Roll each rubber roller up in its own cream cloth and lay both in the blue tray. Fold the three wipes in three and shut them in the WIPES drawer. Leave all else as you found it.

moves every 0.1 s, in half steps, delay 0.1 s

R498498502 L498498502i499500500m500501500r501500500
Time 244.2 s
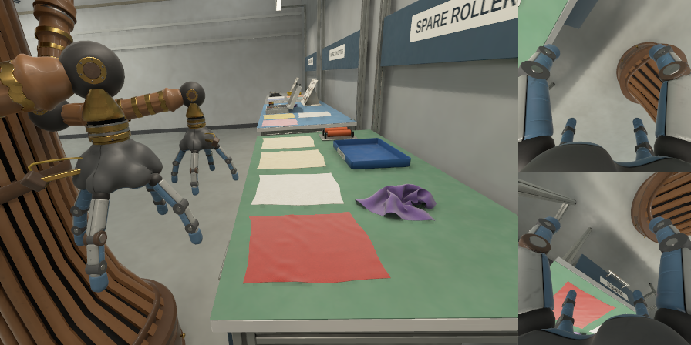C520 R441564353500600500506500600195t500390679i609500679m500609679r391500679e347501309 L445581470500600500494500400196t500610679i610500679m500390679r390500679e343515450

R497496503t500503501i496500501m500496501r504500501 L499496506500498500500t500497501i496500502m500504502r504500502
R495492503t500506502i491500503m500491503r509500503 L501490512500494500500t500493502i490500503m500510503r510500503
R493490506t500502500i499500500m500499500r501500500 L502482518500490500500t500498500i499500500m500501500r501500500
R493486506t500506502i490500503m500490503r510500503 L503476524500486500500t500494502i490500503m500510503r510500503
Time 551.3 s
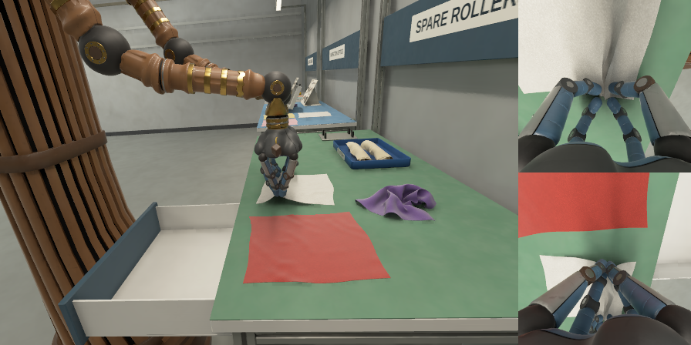C520 R510578428500600496435503576006t500494682i506507682m502520674r492505683e409479423 L515586487500600505423503436024t500523676i520500675m500480674r480500674e425476519

Li499500500r501500500
L498500498m500501500
Lt500498500i498500500m500501500r501500500
Lm500502500r502500500
hold
Lt500498500i498500500
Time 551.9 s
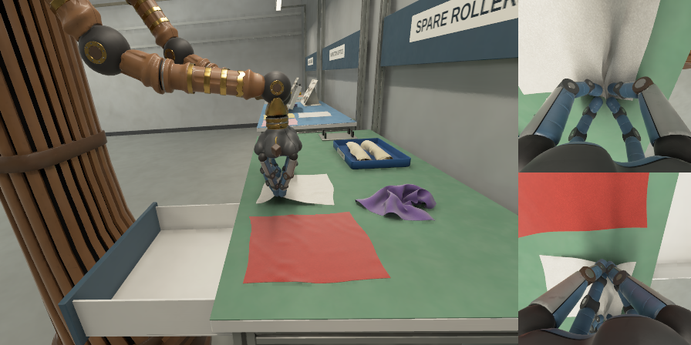C520 R510578428500600496435503576006t500494682i506507682m502520674r492505683e409479423 L515586487500600505423503436020t500521676i518500674m500482675r482500674e425475519

Lm500502500r501500500
Lr501500500
Lt500498500i498500500r502500500
Lm500501499
Lt500497499m500501499
Li498500499m500502499r502500499
hold
Lr501500500
L498500500
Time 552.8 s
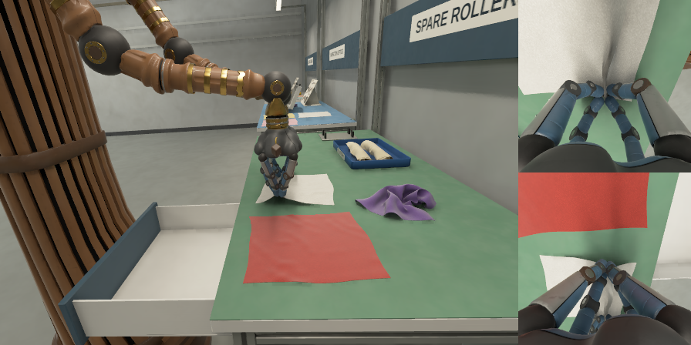C520 R510578428500600496435503576006t500494682i506507682m502520674r492505683e409479423 L515586487500600505423503436014t500519676i515500674m500485674r485500674e425475519

hold
Lt500499500
hold
hold
Lt500499500r501500500
hold
hold
Lt500499500m500501500
hold
Li499500500
Lr501500500
Lt500498500
Lm500501500
Li499500500r501500499
Lt500498499i498500500m500502500r502500499
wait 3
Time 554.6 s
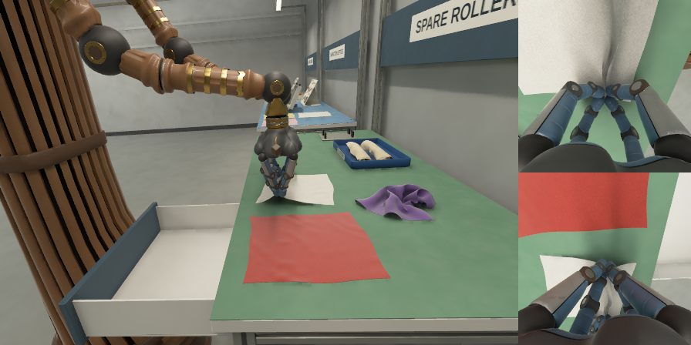C520 R510578428500600496435503576006t500494682i506507682m502520674r492505683e409479423 L515586487500600505423503436010t500516676i513500674m500487674r487500674e425475519

hold
Lm500502499
hold
hold
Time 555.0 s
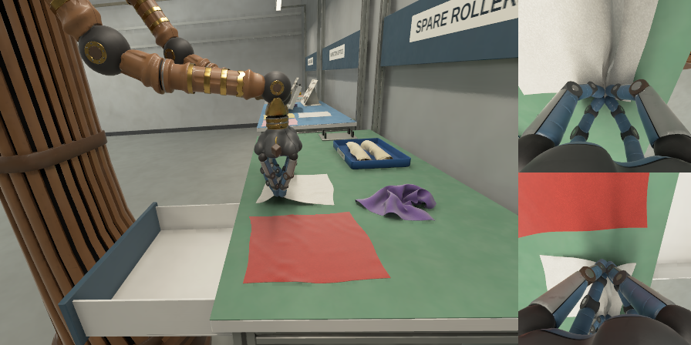C520 R510578428500600496435503576006t500494682i506507682m502520674r492505683e409479423 L515586487500600505423503436009t500516675i513500675m500487674r487500674e425475519

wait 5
L498498500
Lt500495498i494500497m500506497r506500497
Lt500493497i491500495m500510495r509500495
L498496500i490500494m500510494r510500494
Lt500493497
L498496498i490501494r507499496
Lm500509495
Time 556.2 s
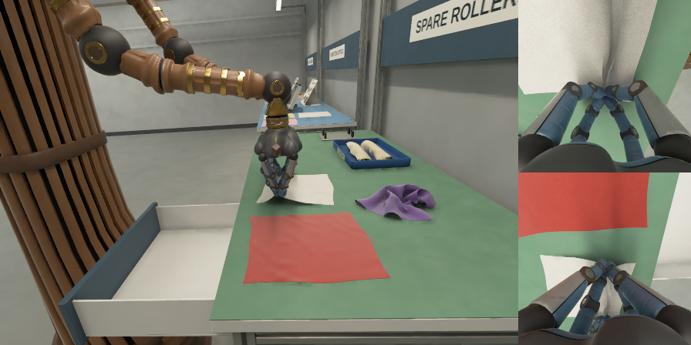C520 R510578428500600496435503576006t500494682i506507682m502520674r492505683e409479423 L515586487500600505423503436004t500514675i512499674m500490674r491501672e425476519

L498496498i489502494
Lt500493496r507499497
hold
hold
Lm500510494
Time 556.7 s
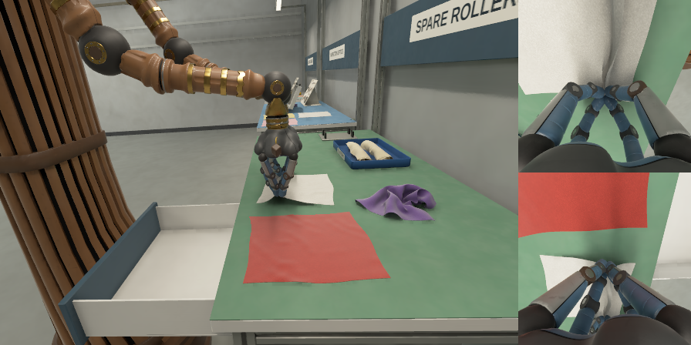C520 R510578428500600496435503576006t500494682i506507682m502520674r492505683e409479423 L515586486500600505423504436005t500514676i512499675m500489674r492501672e425476519

L498496500
L498490500
L498484500
L496484500
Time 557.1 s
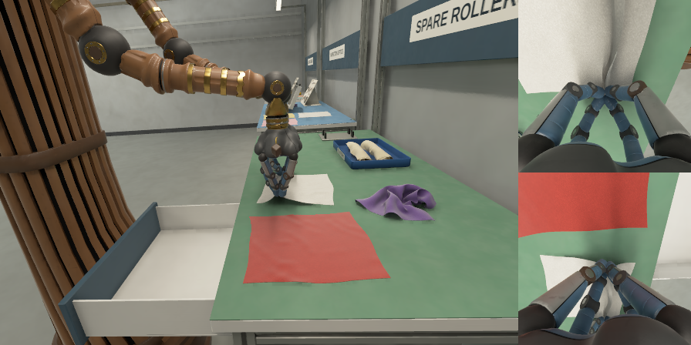C520 R510578428500600496435503576006t500494682i506507682m502520674r492505683e409479423 L515585486501600505423504436005t500514676i512499675m500489674r492501673e424476519

L496486500
L498486500
L498484500
L498484500
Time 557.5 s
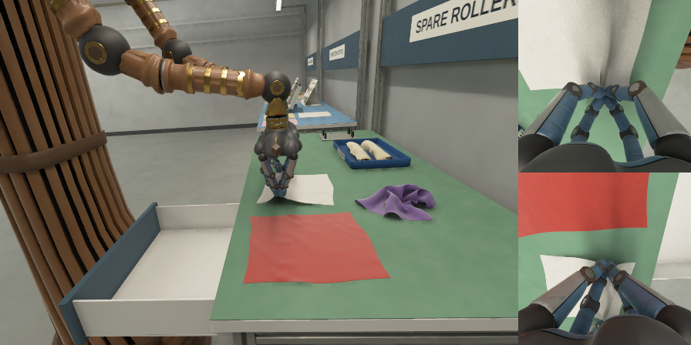C520 R510578428500600496435503576006t500494682i506507682m502520674r492505683e409479423 L515582486501600505423504436005t500514676i512499675m500489674r492501673e423477519

L498484500
L498484498
L498486500
hold
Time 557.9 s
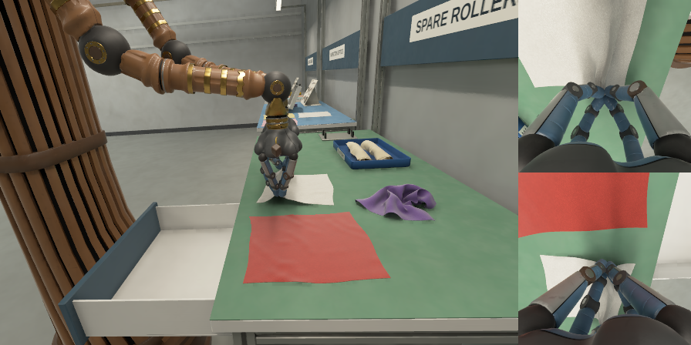C520 R510578428500600496435503576006t500494682i506507682m502520674r492505683e409479423 L515579486501600505423504436005t500514676i512499675m500489674r492501673e421477520

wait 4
Lr507499496
hold
hold
hold
Li488501494
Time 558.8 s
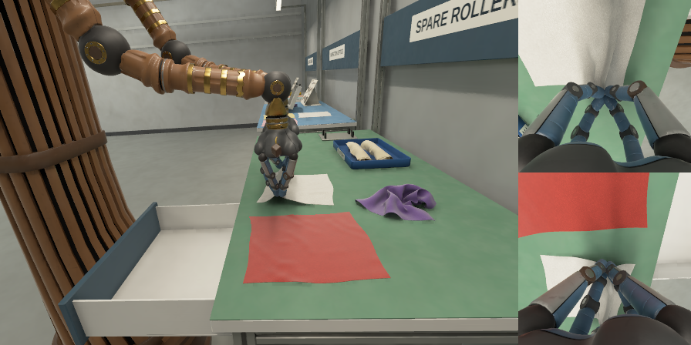C520 R510578428500600496435503576006t500494682i506507682m502520674r492505683e409479423 L515578486500600505423504436005t500514676i512499675m500489674r493502673e421477520

hold
Lt500492496
Li488501493m500511494
hold
Lt500491495
Lm500512493r508499495
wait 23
R500492500 L498492500
R500486500 L500486500
R502480500 L502482500
R502480498 L502478500r507499496
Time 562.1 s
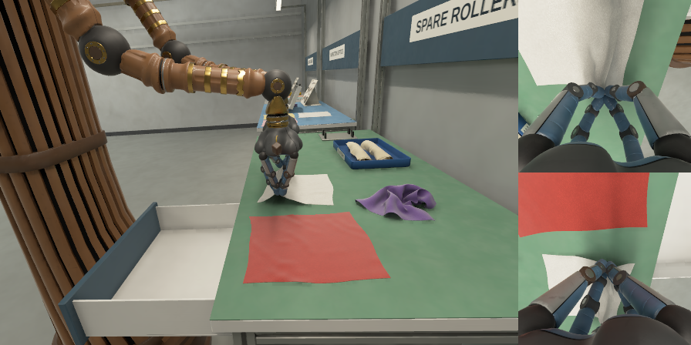C520 R510577428500600496435503576006t500494682i506507682m502520674r492505683e409479423 L515577486501600505423504436006t500514677i512499675m500489675r493501673e421477520

R504476498 L502474500500502500500
R504472498 L500472500
R504468500500502500500 L500468500
R504466500 L502466502
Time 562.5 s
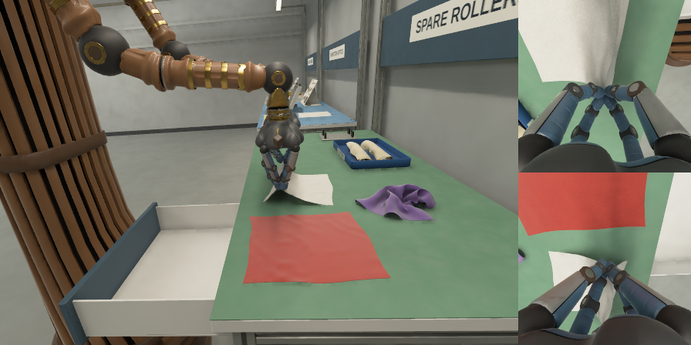C520 R512572427500600496435503576006t500494682i506507682m502520674r492505683e409479423 L516572486501600505423504437006t500514677i512499675m500489675r493501673e421478521

R502462500 L502462500
R502460498 L500460500
R500458498 L498456500
R498456500 L498454500
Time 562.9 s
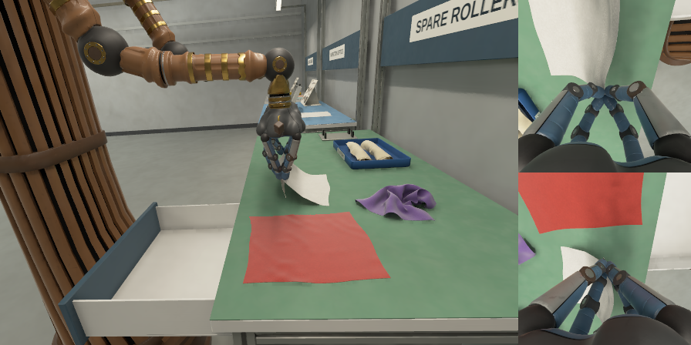C520 R513564427500600496436503577006t500494682i506507682m502520674r492505683e409480423 L517564486501600505423504436006t500514677i512499675m500489675r493501673e420478521

R498454500 L496452500500498500500
R498452500500498502500 L494452500
R496452500 L492454500500498502500
R496452500500498500500 L490456501
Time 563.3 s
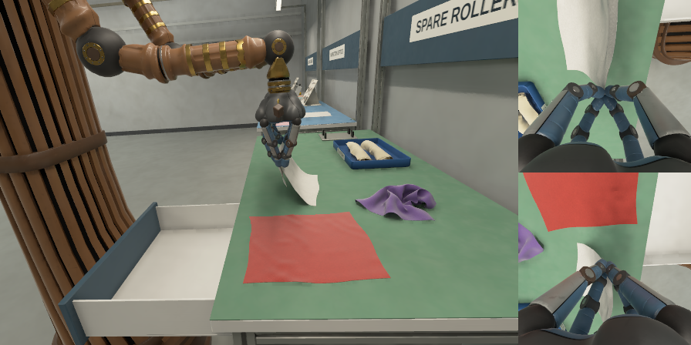C520 R513554427500600496435503576006t500494682i506507682m502520674r492505683e408480422 L516554486501600504423504436006t500514677i512499675m500489675r493501673e418479522

R494456500500496500500 L488458501502498500500
R494458500 L486460501502496500500
R492464500 L486466501
R490470501500498500500 L484472501
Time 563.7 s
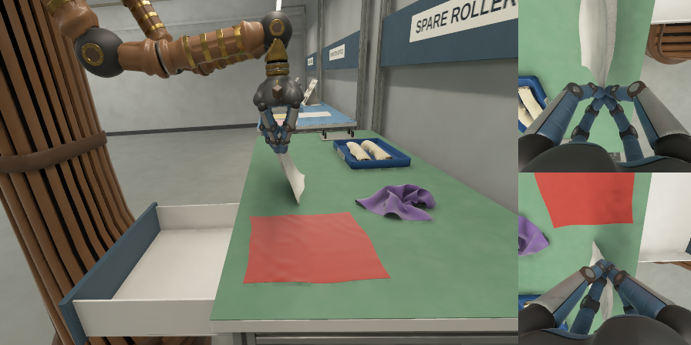C520 R512544427500600496434503575006t500494682i506507682m502520674r492505683e407480422 L514544486501600505425504434006t500514677i512499675m500489675r493501673e416480522

R484474501 L476478501500498502500
R474476501500498502500 L468480502
R462480502500498502500 L458480502500498500500
R456480504500498500500 L454482504
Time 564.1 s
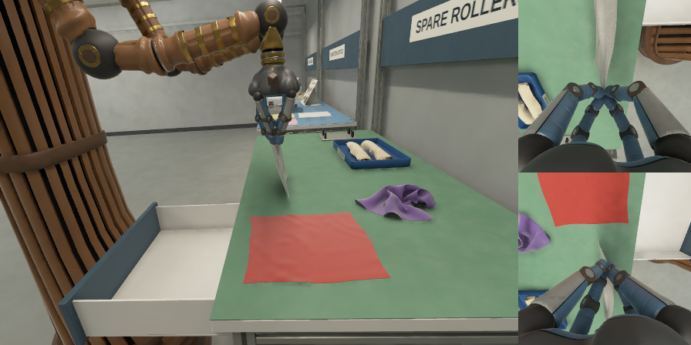C520 R509539427500600496433503574006t500494682i506507682m502520674r492505683e405481422 L510539487500600505425503433006t500514677i512499675m500489675r493501673e413481522

R450484503 L450486505500498500500
R452488502500498502500 L450490503
R454494502500498502500 L454494502
R456498502 L458498502502498502500
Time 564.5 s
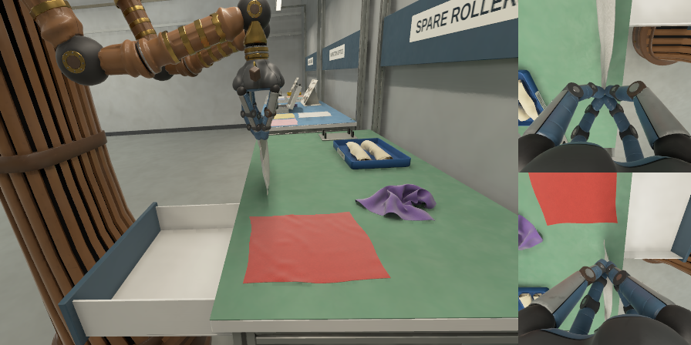C520 R500535428501600496432504573006t500494682i506507682m502520674r492505683e396485419 L501536488501600504426504433006t500514677i512499675m500489675r493501673e403485523

R458500502 L458500502
R458500502 L458498502
R458498502 L456498502
R458498504 L456498502
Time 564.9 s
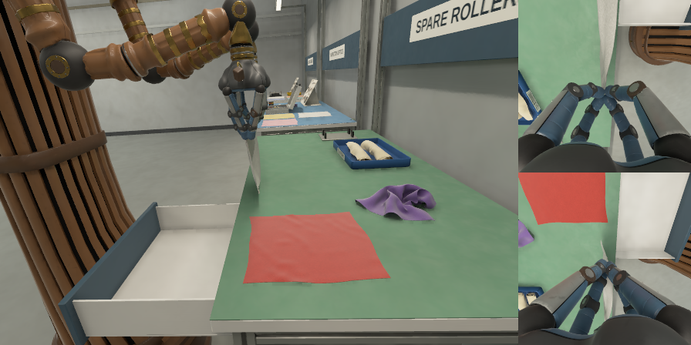C520 R490535429500600496432503573006t500494682i506507682m502520674r492505683e388487415 L490536488500600505427504432006t500514677i512499675m500489675r493501673e395487523

R456500504 L456500502
R456500502 L456500502
R458500502 L456500502
R458500502 L456502502
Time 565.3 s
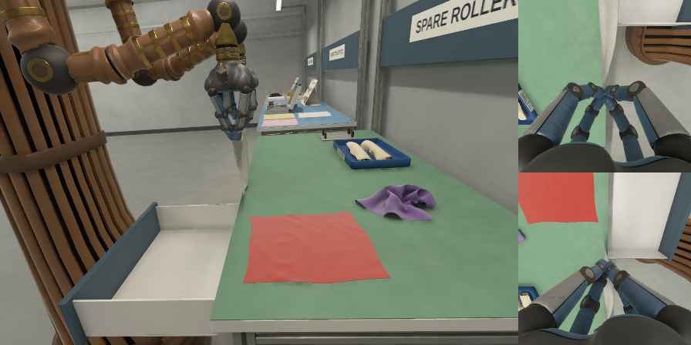C520 R481535429501600496432504573006t500494682i506507682m502520674r492505683e381488412 L481536489500600505427504432006t500514677i512499675m500489675r493501673e386488523

R456500502 L458502504
R456502502 L458500504
R460502504 L458500502
R464500504 L462502502
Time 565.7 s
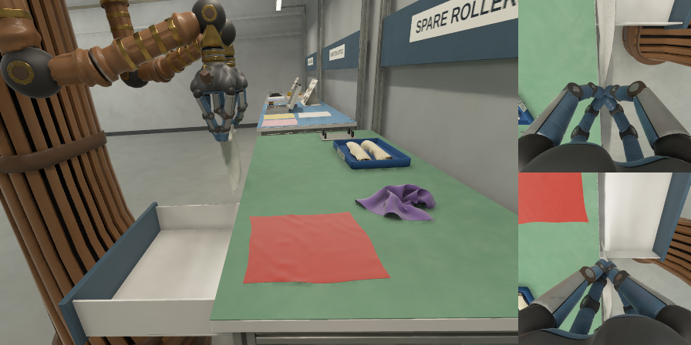C520 R471535430500600496432503573006t500494682i506507682m502520674r492505683e373489407 L472536489500600505427504432006t500514677i512499675m500489675r493501673e377489523

R466502502 L468502502
R470502502 L470502502i487501493
R474500501 L472500503
R476500501 L476500503
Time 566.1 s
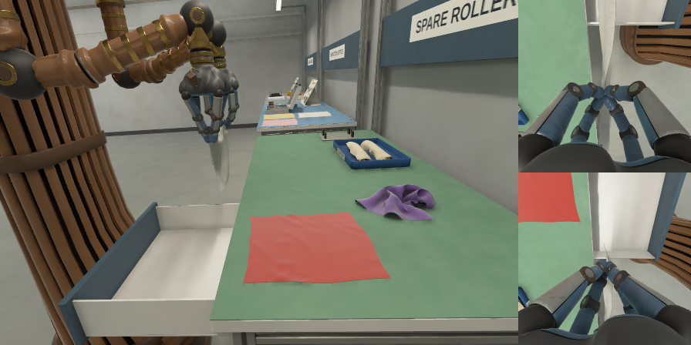C520 R464536430500600496432503573006t500494682i506507682m502520674r492505683e367490404 L465537489500600505427504432006t500514677i512499676m500489675r493501673e370490523

R478502501 L480500501
R484500503 L484502501
R490500501 L490500501
hold
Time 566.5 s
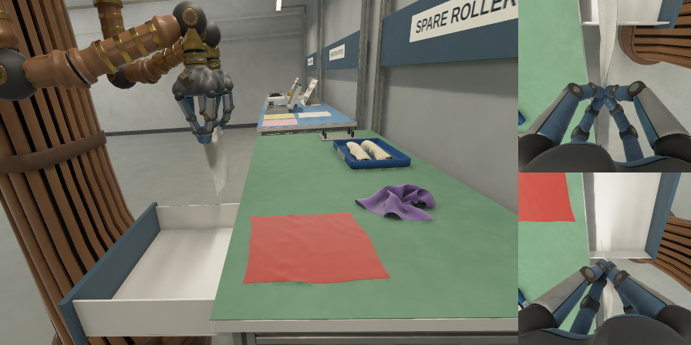C520 R460536430500600496432503573006t500494682i506507682m502520674r492505683e363489402 L461537490500600505427504432006t500514677i512499676m500489675r493501673e366489523

hold
hold
hold
B500498500
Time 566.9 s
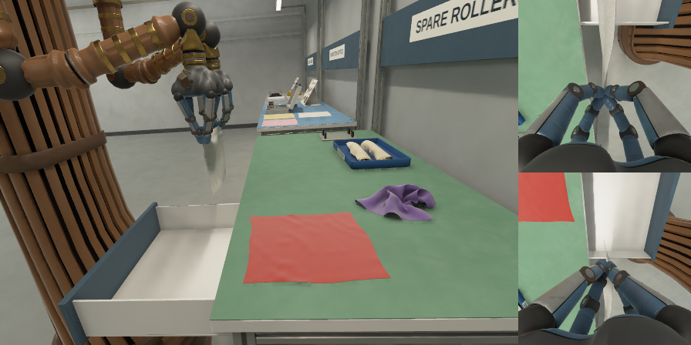C520 R460536430500600496432503573006t500494682i506507682m502520674r492505683e363489402 L460537490500600505427504432006t500514677i512499676m500489675r493501673e365489523

B500491500
B500480500
B500468500
B501458500
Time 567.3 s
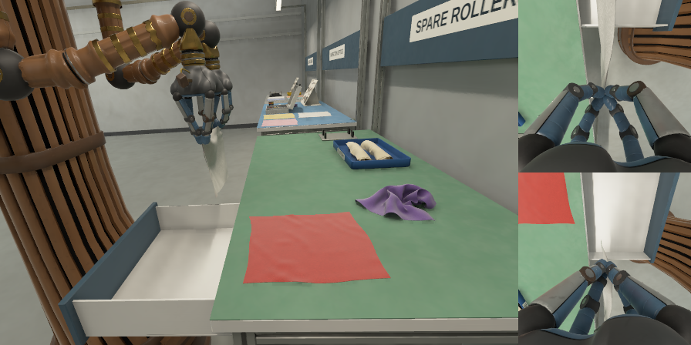C520 R460536428500600495432504573006t500494682i506507682m502520674r492505683e363489398 L460537487500600505427503432006t500514677i512499676m500489675r493501673e365489519

R498500490 B501450500
Lr507499496 B501445499
B500443499
L496500504i487501492 B500444500
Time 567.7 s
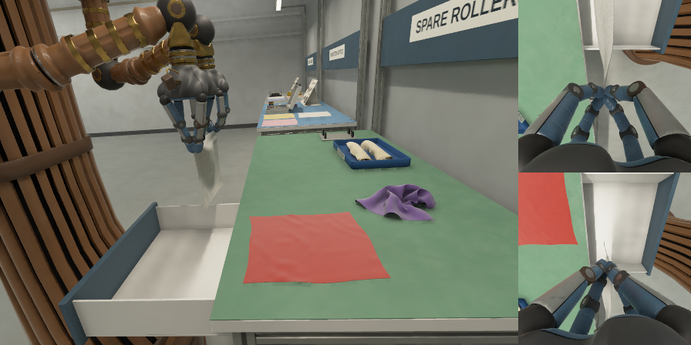C520 R459536405500600496432503573006t500494682i506507682m502520674r492505683e362489377 L460537464500600505427504432006t500514677i512499676m500489675r493501673e365489498

B501447500
B501453500
B500461500
B500470500
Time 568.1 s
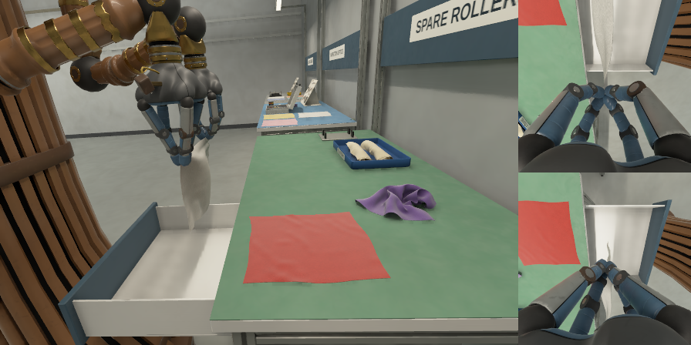C520 R458536381500600496432503573006t500494682i506507682m502520674r492505683e361489354 L458537441500600506427504432006t500514677i512499676m500489675r493501672e364489475

B500481500
hold
hold
hold
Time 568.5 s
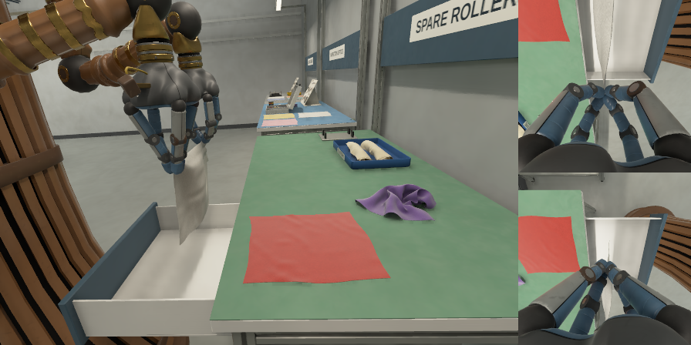C520 R458536372500600496432503573006t500494682i506507682m502520674r492505683e361489345 L458537432500600506427504432006t500514677i512499676m500489675r493501672e363489466

L498498502498500500500
hold
hold
hold
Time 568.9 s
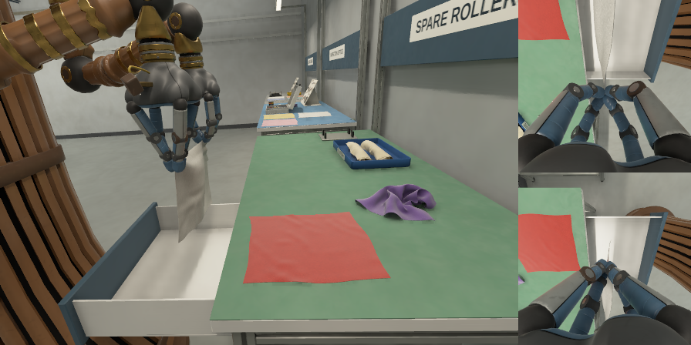C520 R458536374500600496432503573006t500494682i506507682m502520674r492505683e361489345 L458537434500600504427503432006t500514677i512499676m500489675r493501672e363489466

hold
hold
L498500502
hold
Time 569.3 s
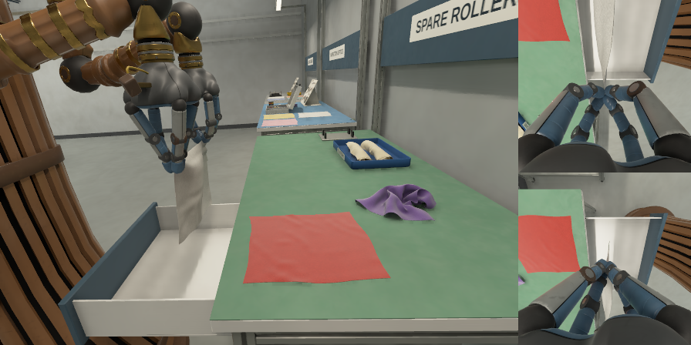C520 R458536373500600496432503573006t500494682i506507682m502520674r492505683e361489345 L458537432500600505427503432006t500514677i512499676m500489675r493501672e363489466

L498498500
hold
hold
hold
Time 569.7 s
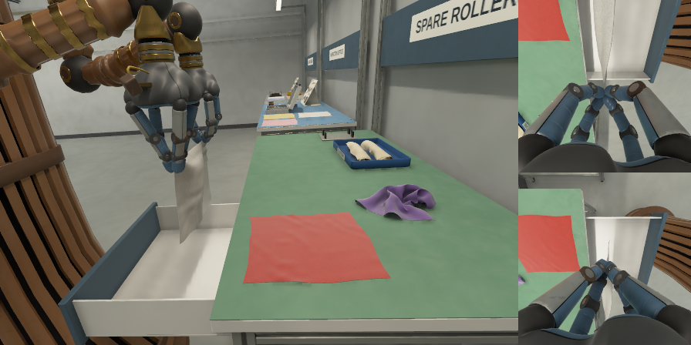C520 R458536373500600496432503573006t500494682i506507682m502520674r492505683e361489345 L458537433500600505427503432006t500514677i512499676m500489675r494501672e363489466

hold
hold
hold
hold
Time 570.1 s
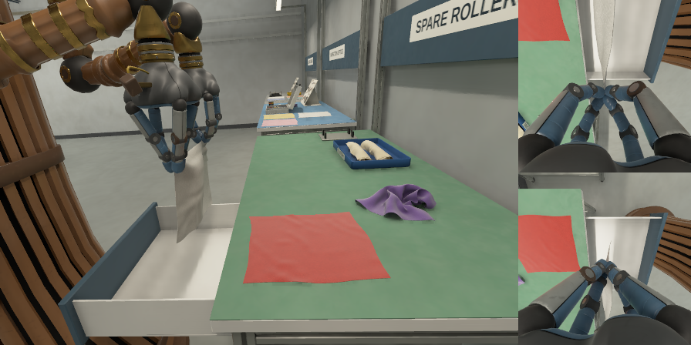C520 R458536373500600496432503573006t500494682i506507682m502520674r492505683e361489345 L458537433500600505427503432006t500514677i512499676m500488675r494501672e363489466

hold
hold
hold
hold
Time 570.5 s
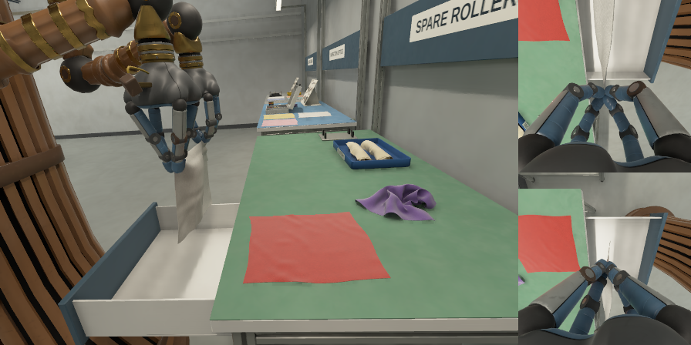C520 R458536373500600496432503573006t500494682i506507682m502520674r492505683e361489345 L458537433500600505427503432006t500514677i512499676m500488675r494501672e363489466

hold
hold
hold
hold
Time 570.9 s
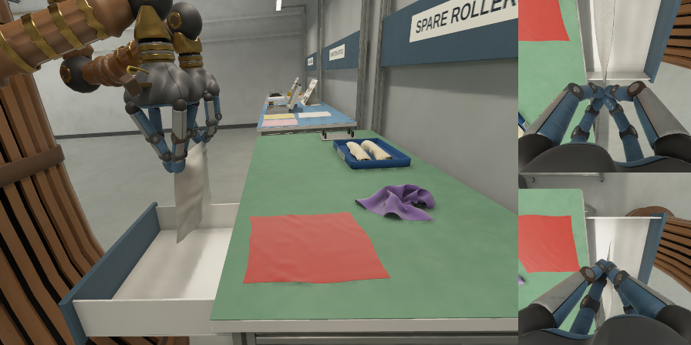C520 R458536373500600496432503573006t500494682i506507682m502520674r492505683e361489345 L458537433500600505427503432006t500514677i512499676m500488675r494501672e363489466

hold
hold
hold
hold
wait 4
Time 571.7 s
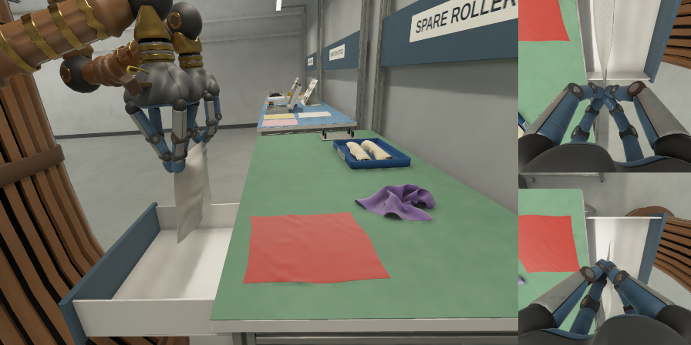C520 R458536373500600496432503573006t500494682i506507682m502520674r492505683e361489345 L458537433500600505427503432006t500514677i512499676m500489675r494501672e363489466

hold
hold
hold
hold
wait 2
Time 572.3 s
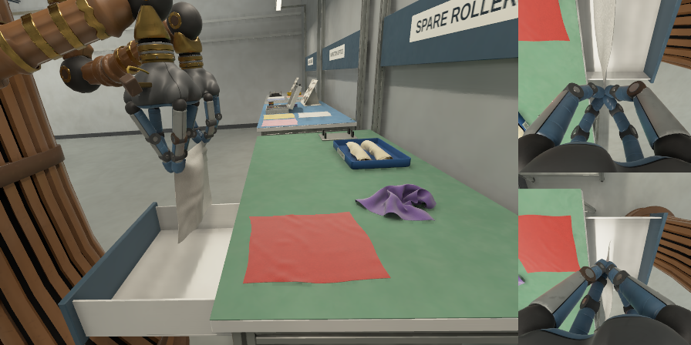C520 R458536373500600496432503573006t500494682i506507682m502520674r492505683e361489345 L458537433500600505427503432006t500514677i512499676m500489675r494501672e363489466

hold
hold
hold
hold
